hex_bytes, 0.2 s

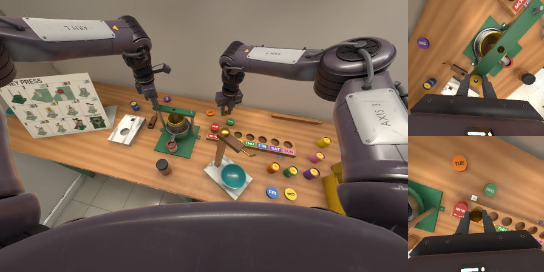R 111 514 473, 0 100 0, 98 0 21, 27. L -220 441 459, 0 100 1, 34 1 -94, 27. Base. Camera 656, 0 84 54, 100 0 0

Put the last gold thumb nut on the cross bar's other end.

800800800800800800FFF805802800806810D00FF9800800800
